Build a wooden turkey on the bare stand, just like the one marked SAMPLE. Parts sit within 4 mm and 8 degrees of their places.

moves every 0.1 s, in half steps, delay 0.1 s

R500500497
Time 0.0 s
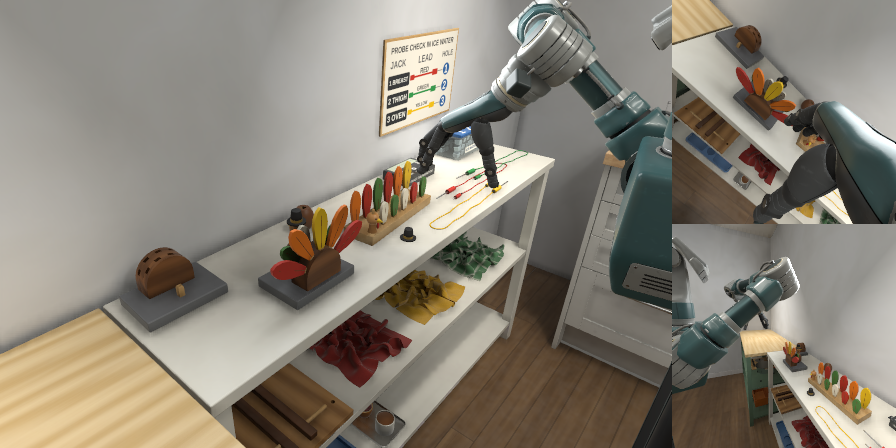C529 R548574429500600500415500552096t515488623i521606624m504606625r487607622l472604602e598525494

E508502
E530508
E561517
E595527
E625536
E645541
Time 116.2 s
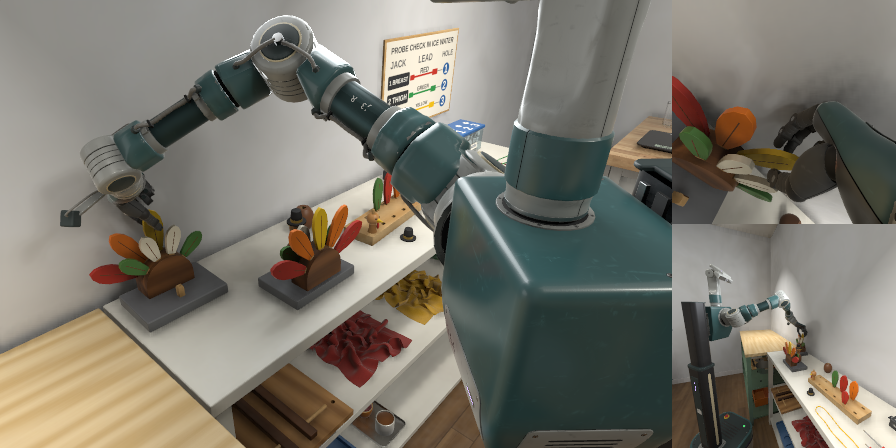C529 R408612458536585538428499569025t515527624i524567625m506567625r490540563l478539556e483531434

Rr500500502l501499502
R503494499r500500502l500500501
R503484499r500500502l500501501
R503468497
R510456502l500501501
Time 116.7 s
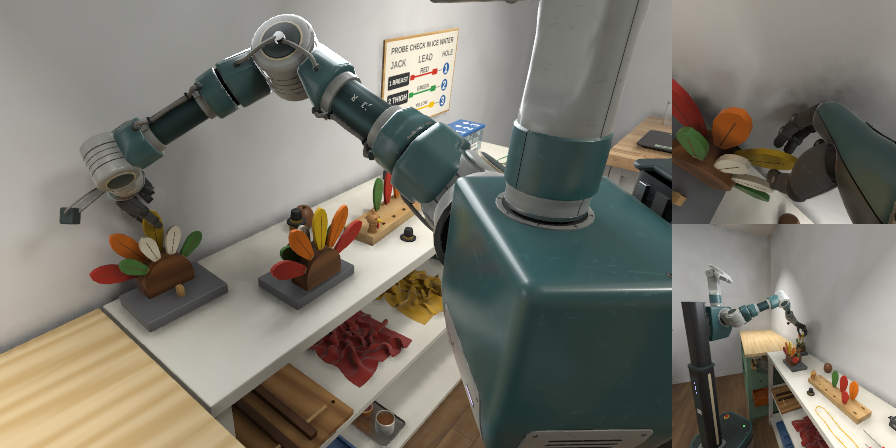C529 R408610458536585538428499569026t515526624i524567625m506567625r490541566l479538558e483530434

R523452513
R547464532
R574482555499498502500
R595498572497498503500
R604506576497498503500
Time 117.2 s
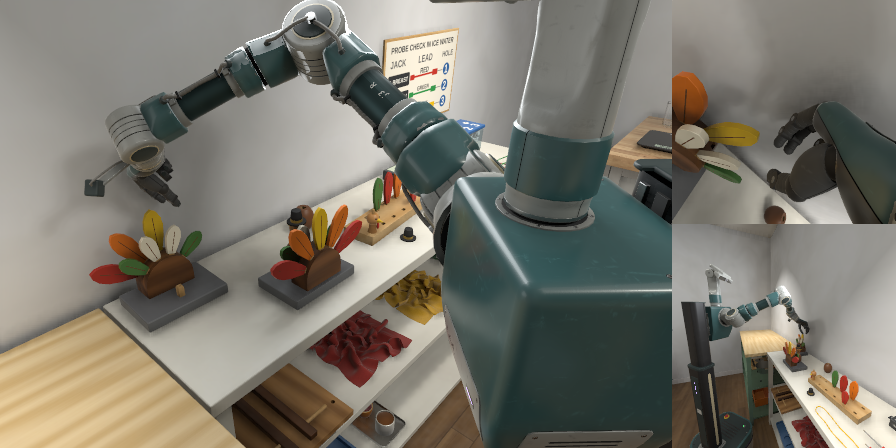C529 R419602466535586538427499568026t515526624i524567625m506567625r490541566l478539559e494525441

R604508576497498501500
R604508576497498501500
R597506568497498501500
R582508557497498501500
R568506548497498501500e577520519
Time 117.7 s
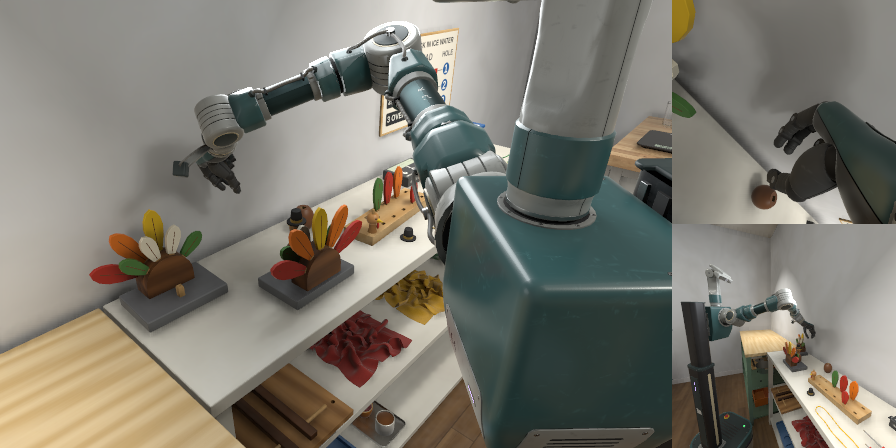C529 R445605485532588535426500567026t515526624i524567625m506567625r490541566l478539559e525534461

R570506549497498501500e565470497
R581502559e567444484
R595504567497498501500e569454483
R602506575497498501500e571458479
R605508578497498503500
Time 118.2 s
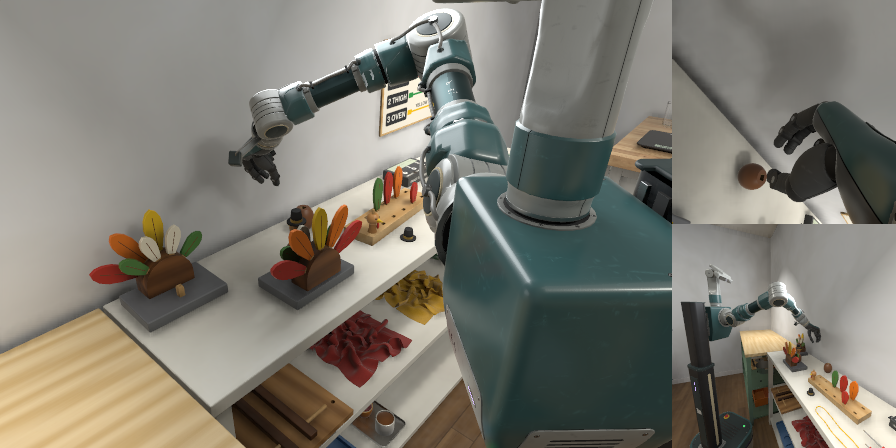C529 R467607502530589534424501565026t515526624i524567625m506567625r490541566l479539559e547528459

R607510579
R606508577497498501500
R606508577497498503500
R605506578497498503500
R605506578497498503500
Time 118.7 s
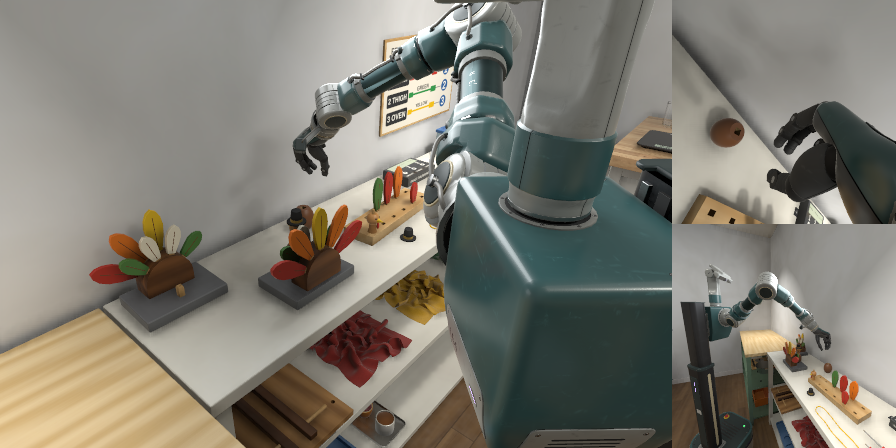C529 R495610523527591531422501563026t515526624i524567625m506567625r490541566l478539559e560521454

R603506578499496502500
R603504578499496502500
R602502579499498502500
R603504578499498502500
R604508576497496501500
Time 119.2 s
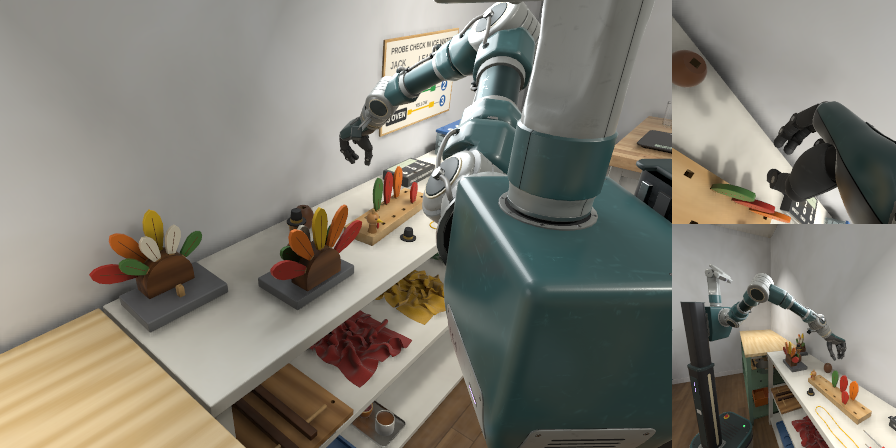C529 R519611542524592530421501561026t515526624i524567625m506567625r490541566l479539559e569525453

R602510575497496501500
R594514569497496501500
R576520556
R554524540500498500500
R527524519
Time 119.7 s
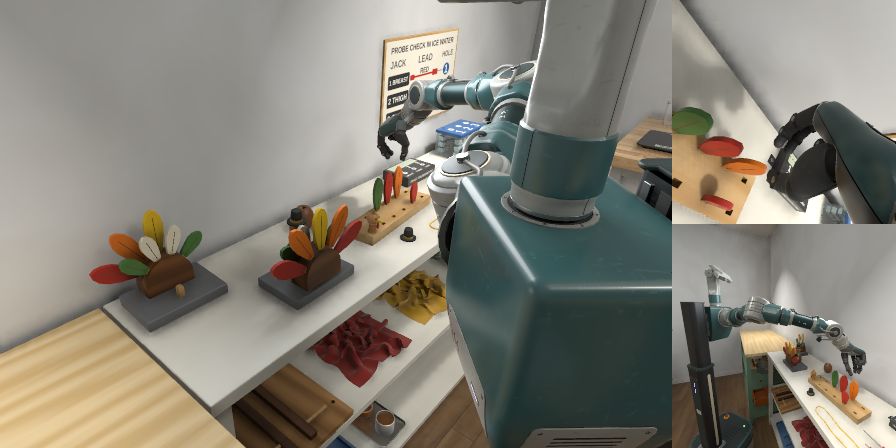C529 R542615559522593528419501559026t515526624i524567625m506567625r490541566l478539559e581549457

R509518504
R499508497
hold
hold
hold
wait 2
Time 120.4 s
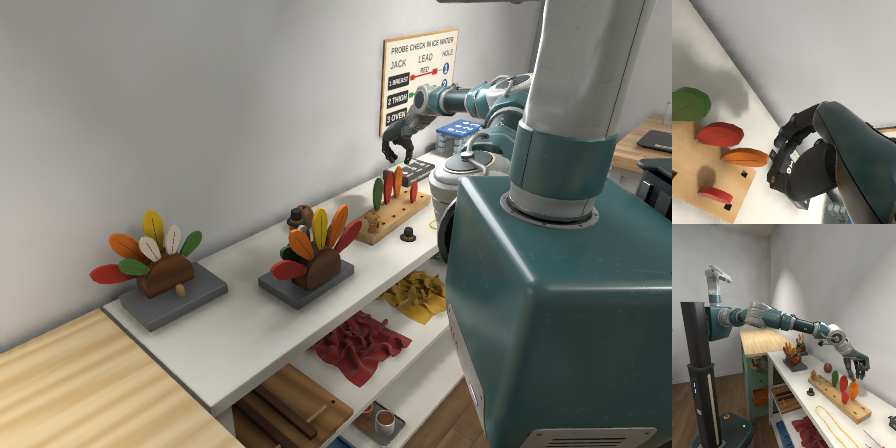C529 R545618561522593528419501559026t515526624i524567625m506567625r490541566l479539559e580554458

R495500496
hold
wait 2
R498506495t500504500i500497500m500496500
R498516495t500505500i500496500m500495500
R498532495498500499500t500505500m500495500
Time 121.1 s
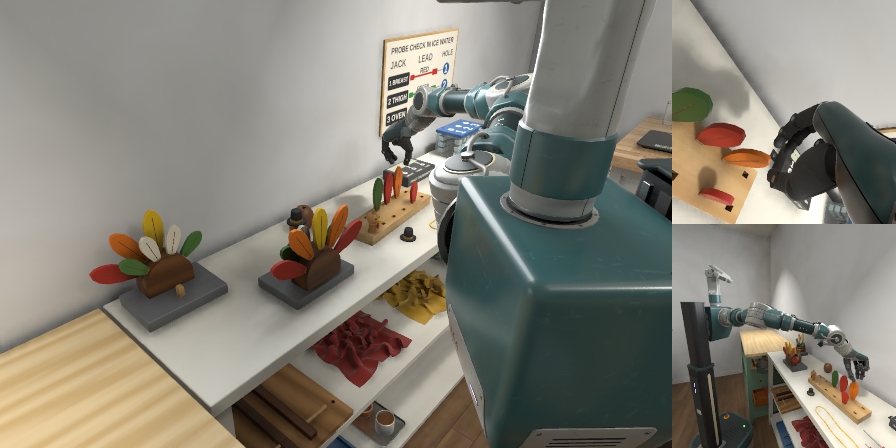C529 R544620561522593528419501559022t515528624i524566625m506565625r490541566l478539559e580554458

R495542496t500505500i500496500m500495500
R495542496497500501500t500504500i500496500m500495500
R496534494t500504500i500496500m500495500
R499520493t500505500i500496500m500495500
Rt500505500i500496500m500495500
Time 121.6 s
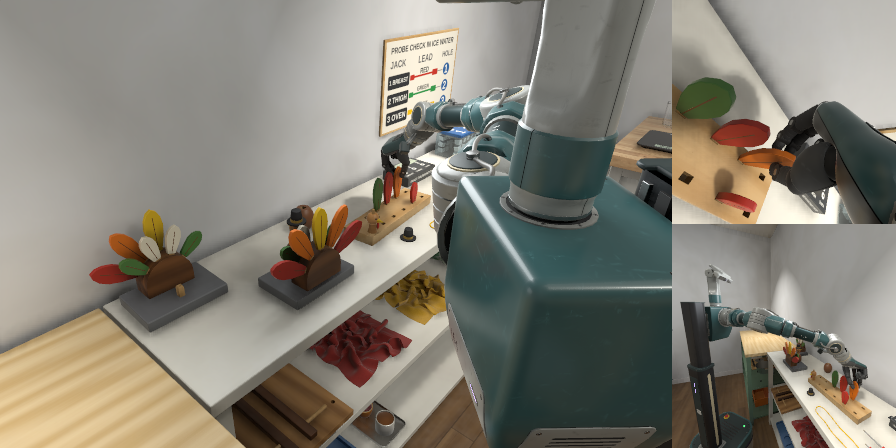C529 R544630560521594527419502559007t515536625i524559625m506557626r490541566l479539559e579560459

Rt500503500i500496500m500495500
Rt500502499i500499500m500499499
R499500497t500507497i499499499m500498498r500500499
R497498497t501512496i499497498m500496497r500500497l501500498
R497490497t501513496i499495498m500494497
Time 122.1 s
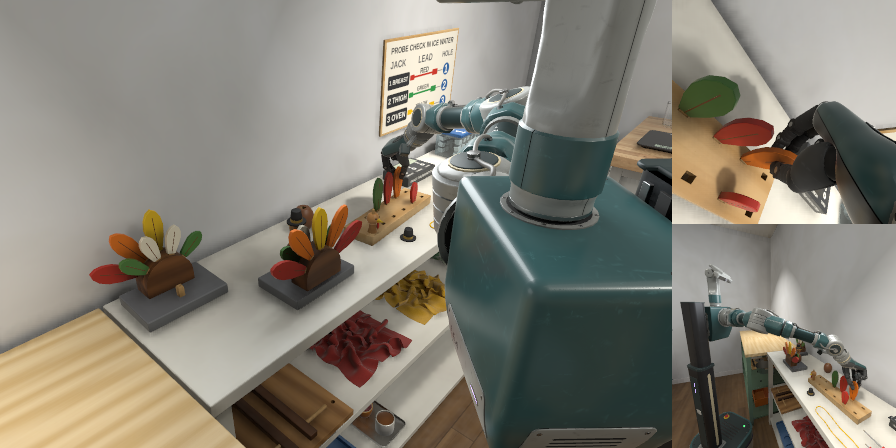C529 R544630560521594527419502559004t515537624i523558625m506556625r490541565l479539559e579560459

R498480495r500500497l501501497
R498462495r500500497
R498442495t501511496l500500498e496474500
R494416493r499500497l500500498e496460498
R490396489e497454497
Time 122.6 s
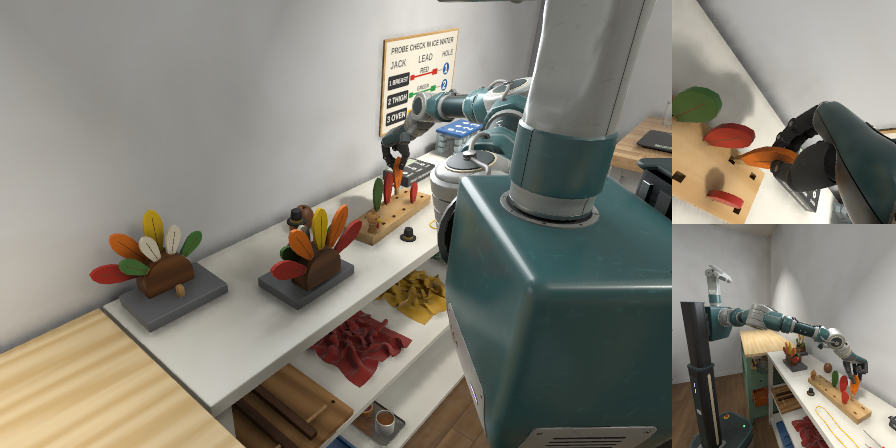C529 R544621560522594527419502559004t515538624i524557625m507556625r491541561l479540555e579556459

R486380487499500502500r500500497l500501498e496454494
R480378482497500503500e492454494
R461400469496500505500r500501497l500501498
R437430454493502506500
R416460438492502507500
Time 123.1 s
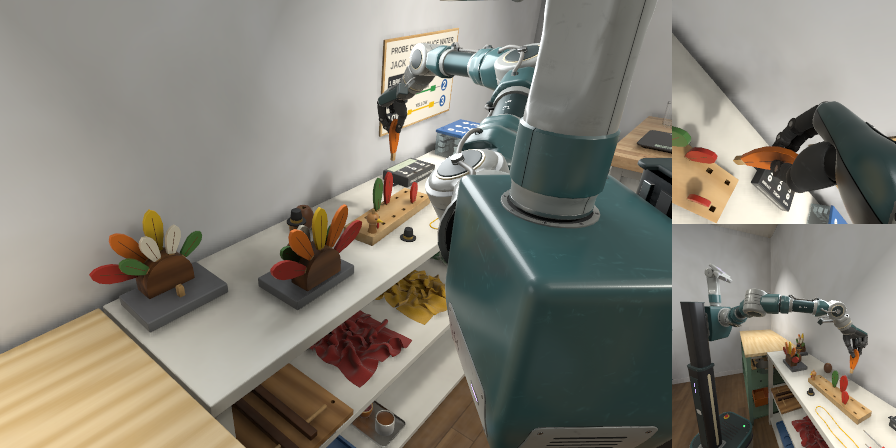C529 R538593556519595525419501559004t515538624i524557625m507556625r490541557l478541552e580542455

R400478426490502508500r500501499l500501499
R391488420489502510500e481462494
R391492420489502510500e474460495
R392492418489504510500e470464498
R392492418489504510500e467472500
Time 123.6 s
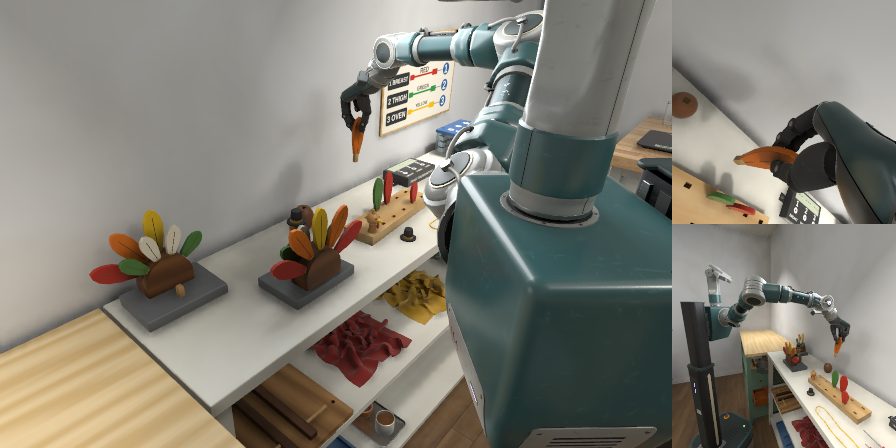C529 R511589537512598516421500561004t516538624i524557625m507556625r490542556l478542551e578529452

R392492418489502510500e463476503
R394492419489502510500
R393490421491502511500
R393492421491502511500
R394492419489502510500e448486507
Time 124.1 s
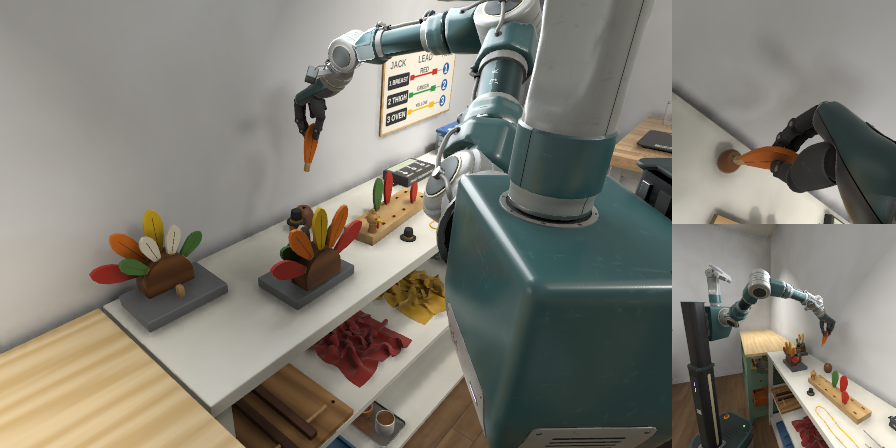C529 R481586515503600506423499563004t516538624i524557625m507556625r490542556l478542551e566520452

R394492419488504512500e442486507
R394490419488504512500e439490508
R394490419489502510500e437494509
R398494421489502510500e435496508
R399504421491502511500
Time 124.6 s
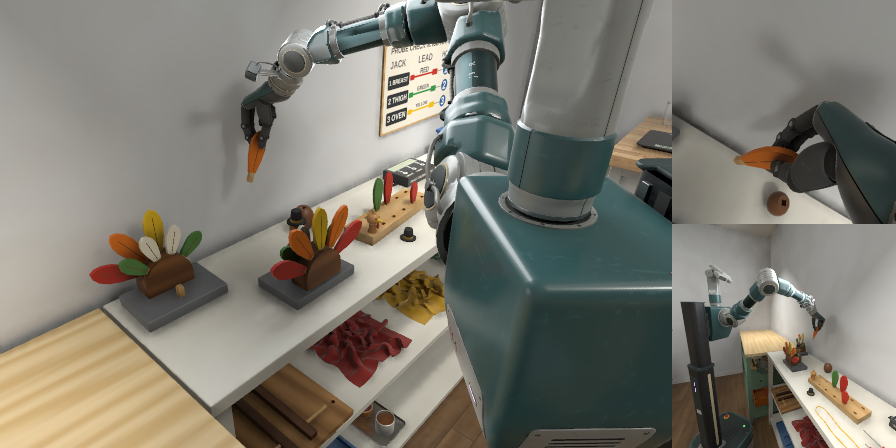C529 R452585494494600496425498566004t516538624i524557625m507556625r490542556l478542551e550515452

R406526427491502511500
R414552433491502509500
R422576440491502509500e415514503
R429586444492502507500
R441582451495502506500
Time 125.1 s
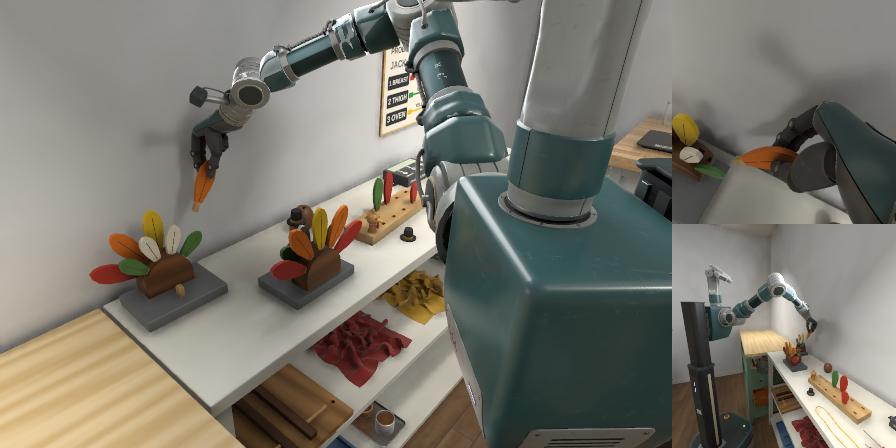C529 R429599478487598489426498567004t516538624i524557625m507556625r490542556l478542551e529517452

R456568460496502505500
R475544473
R490522484498500504500
R499506493
hold
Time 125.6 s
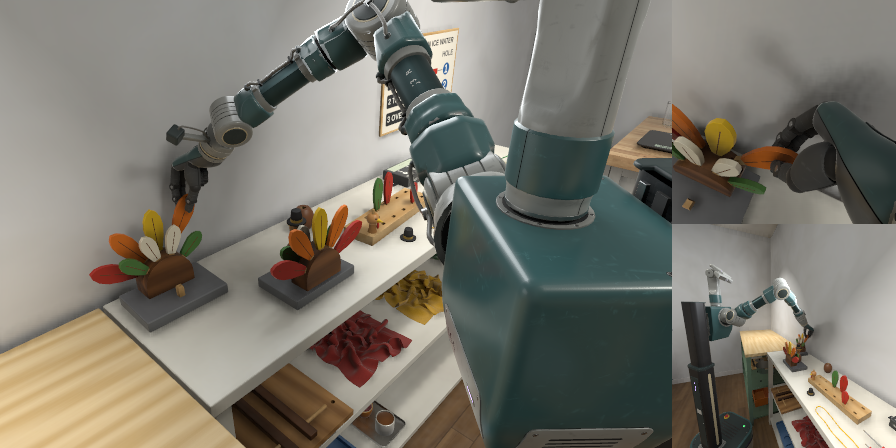C529 R422610472484598486427498568004t516538624i524557625m507556625r490542556l478542551e518519451

hold
hold
R503500497
R507500499
hold
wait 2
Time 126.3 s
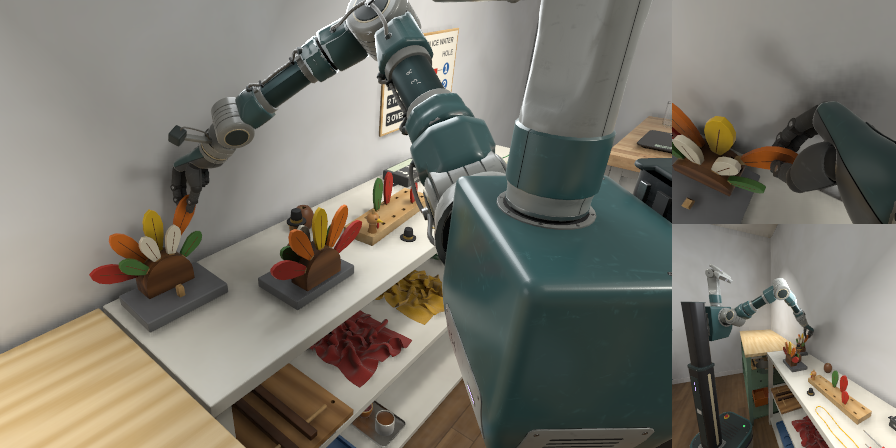C529 R423610472484598486427498568004t516538624i524557625m507556625r490542556l478542551e519519451

hold
R503500497503494503500
R502504495506490507500e498502499
R501508494
R499508493504496502500
R499508493t501510497m499493497r499501499
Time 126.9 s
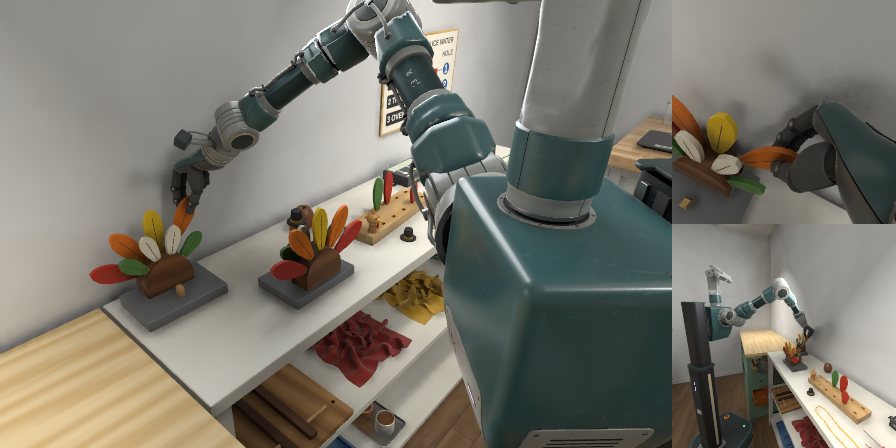C529 R422611472482598488424494564004t516538624i524557625m507556625r490542556l478542551e518519451

R500510491500500500500
R500510491
R497508492
R497508492
R499510493
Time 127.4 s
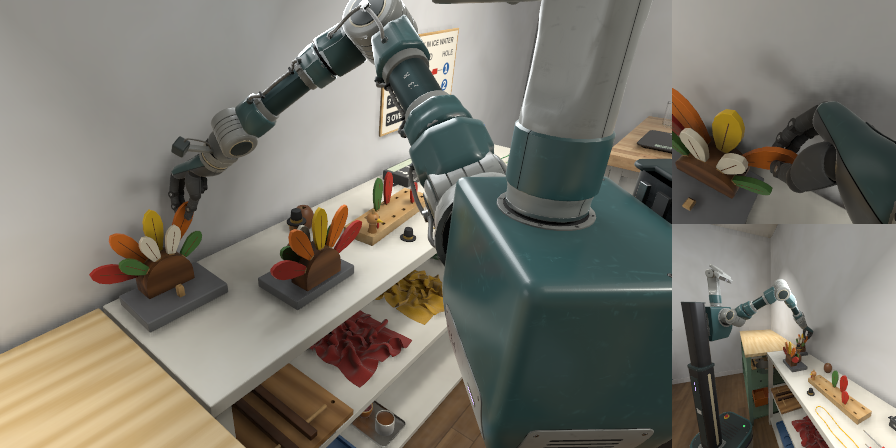C529 R421614470482598488423494564004t515537624i524557625m506555625r489543556l478542551e517521452

R499510493
R499508493
R499508493
R499508493
R501506494
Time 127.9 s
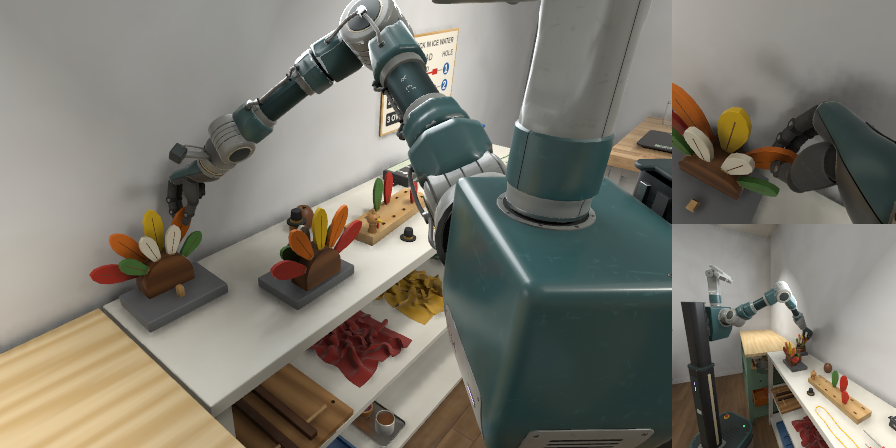C529 R420616469482598488423494564004t516537624i524557625m506555625r489543556l478542551e516523453

R503498497
hold
hold
hold
hold
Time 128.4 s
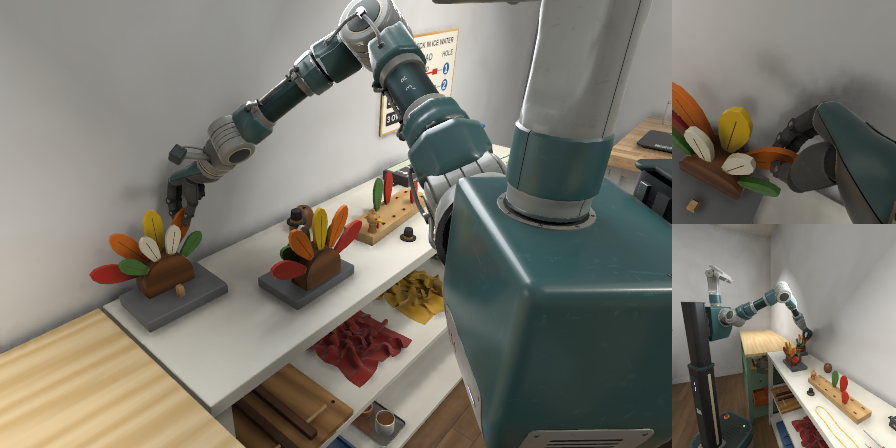C529 R420616469482598488423494564004t515537624i524557625m506555625r489543556l478542551e516523453

hold
Rt500507498i500497499m500496498
Rt500502500i500499500m500499500
Rt500499500i500501500m500501500
Rt500499500i500502500m500502500
Rt500498500i500503500m500502500
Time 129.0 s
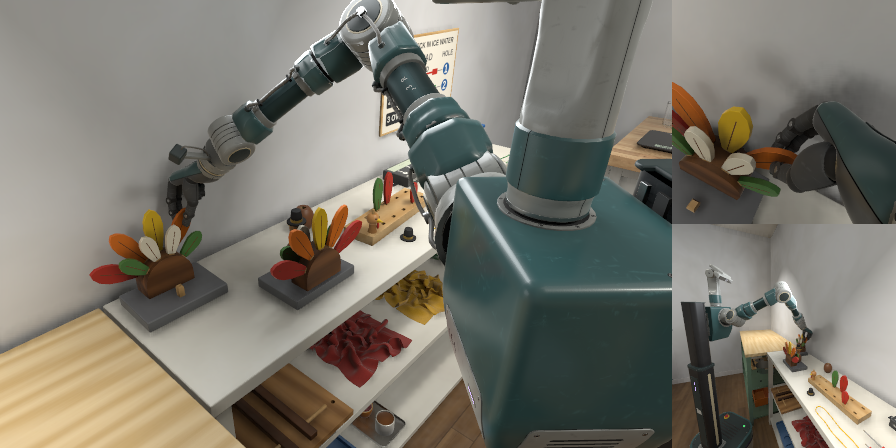C529 R420616469482598488423494564006t515536625i524558625m507556626r489543556l478542551e516523453

Rt500498500i500503500m500503500
Rt500494500i500507500m500508500r500499502l500499501
Rt500492499i500508500m500510499r501497503l501498505
Rt500493500i500505501m500507500r500498506l500499503
Rt500496500i500502500r500499504l501498505
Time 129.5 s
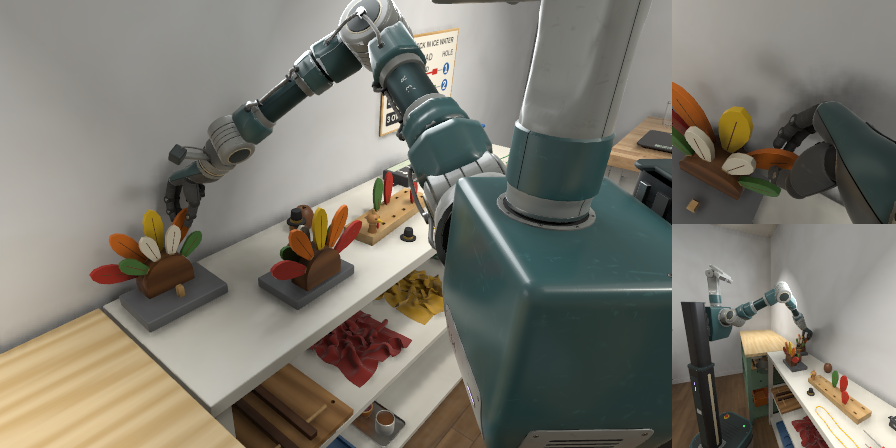C529 R420616469482598488423494564022t515529624i524566625m507566625r490541558l478540554e516523453

Rl501499504
Rr500500502
Rr500500502
R503496497r500500502l500500502
R506490501r500500502
R512476508r500500502
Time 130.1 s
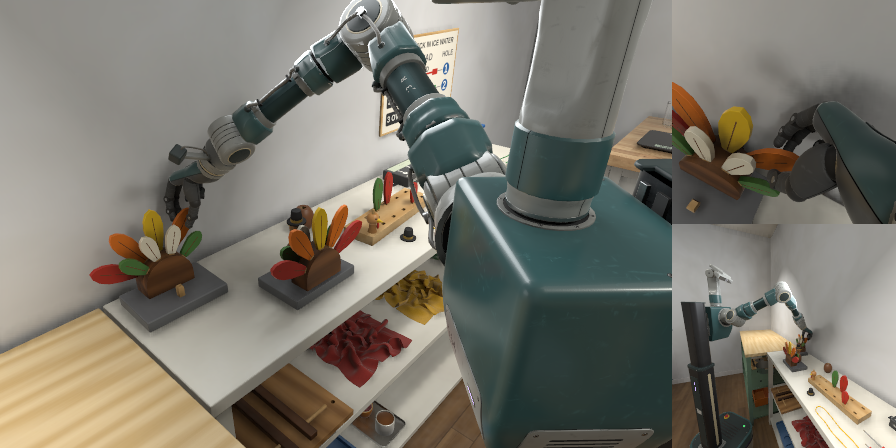C529 R420616469482598488423494564026t515526625i524567625m507567626r490540564l479539559e516523452

R522466514r500500502
R539460526503500499500
R559466540504498495500e548480502
R581480554508498493500e560488508
R596494563510498492500e569496512
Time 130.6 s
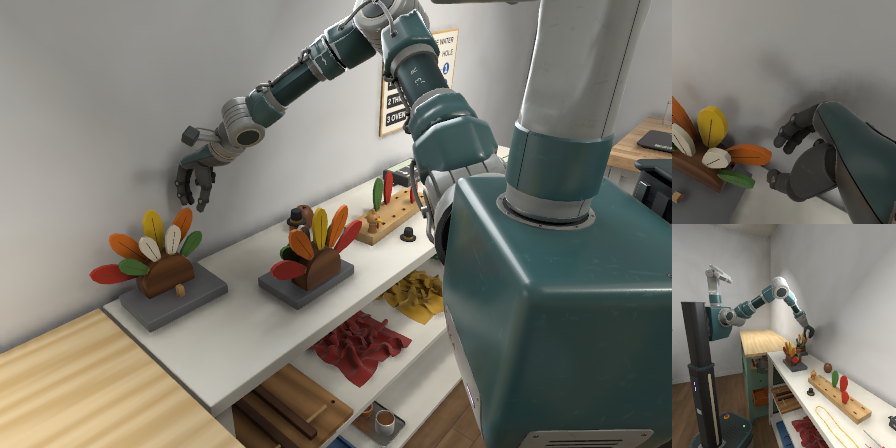C529 R429608477484598490423494563026t515526625i524567625m507567626r490540566l478539560e526516451

R606504570511498490500e572504515
R608506571512498488500e573508513
R610508572512498488500e573514513
R611506570512498488500e574518512
R610504572512498488500e573520509
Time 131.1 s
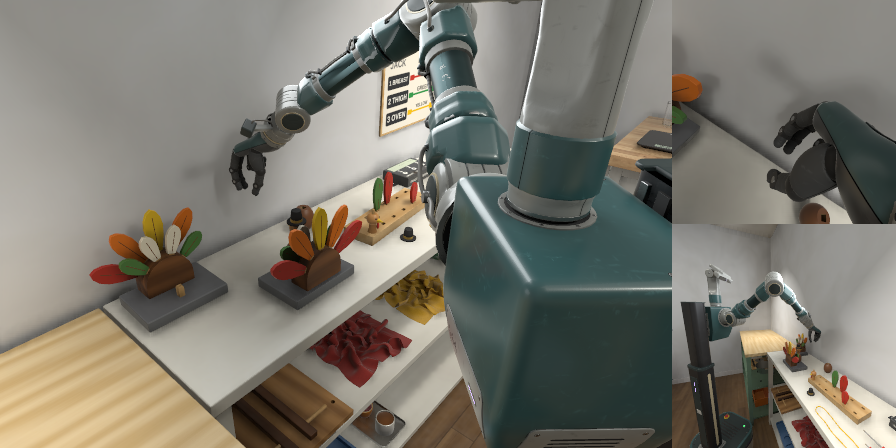C529 R457609496493600499421495561026t515526625i524567625m507567626r490540566l478539560e546517453

R609502574513498486500e571526508
R609502574513498486500e569530507
R608504573512498488500e566532506
R608506573512498488500e562534504
R609506574512496488500e560538503
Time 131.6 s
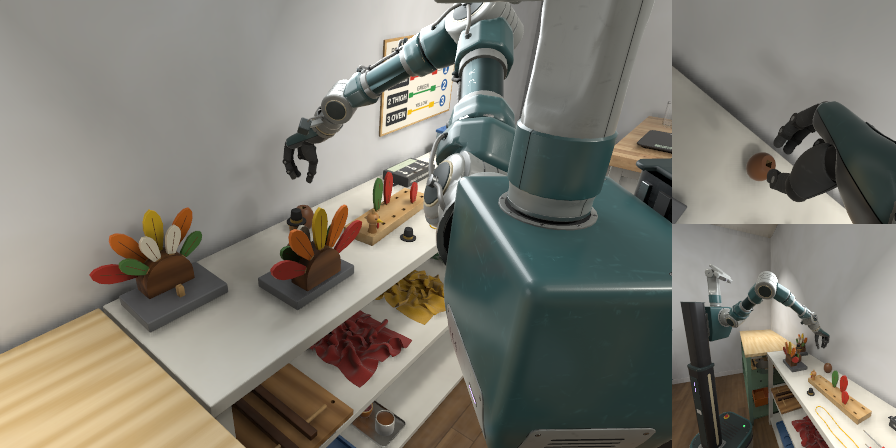C529 R483610514503600508420497560026t515526625i524567625m507567626r490540566l478539560e560521454

R610504572512496488500e556542503
R610504572513498486500e552544502
R608506573515498487500e548548502
R606506572514498489500e539552507
R606506572512498488500
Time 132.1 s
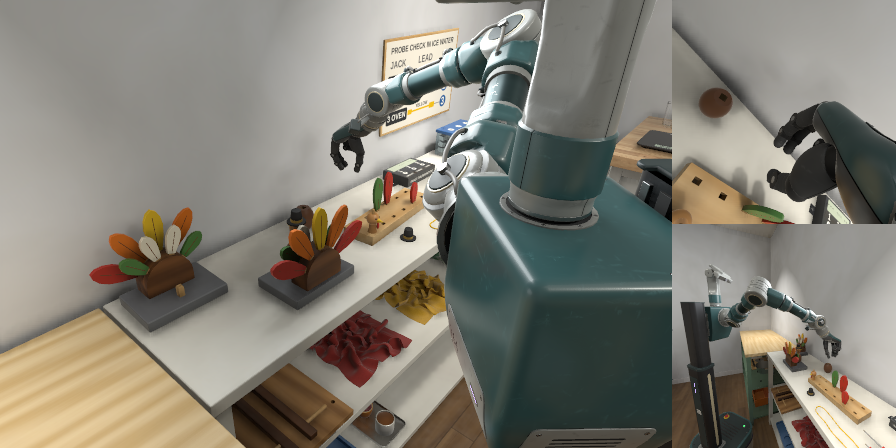C529 R515612535513597520418500557026t515526625i524567625m507567626r490540566l478539560e577533454

R601508568512498488500
R583518555509498489500
R560524538506500492500
R530524520504500495500
R510518507
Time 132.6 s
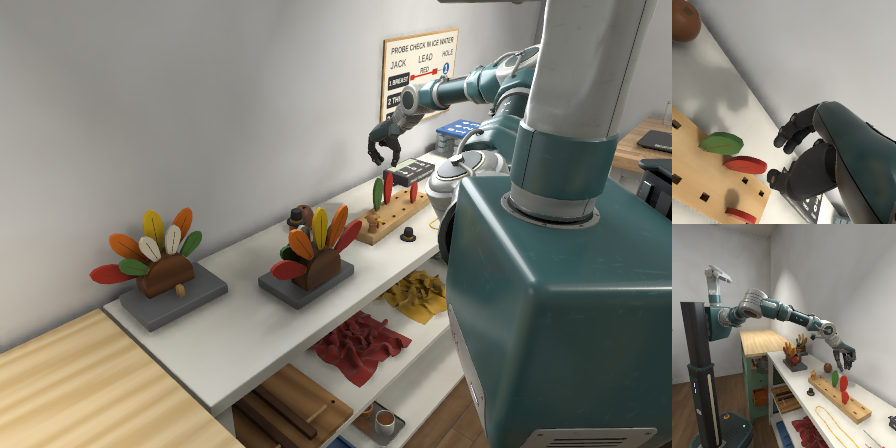C529 R535616550520594527417502556026t515526625i524567625m507567626r490540566l478539560e582543455

hold
hold
hold
hold
R497500497
R495500496
